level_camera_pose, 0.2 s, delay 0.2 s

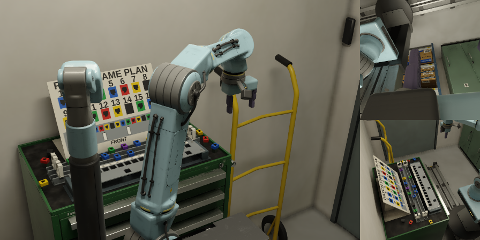R 159 577 1195, 0 100 0, 87 0 50, 72. Base. Camera 886, 1 46 89, 100 -1 0
R540644549500600500587500550072 B500500500

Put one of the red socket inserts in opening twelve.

R539649554500600500582500557033
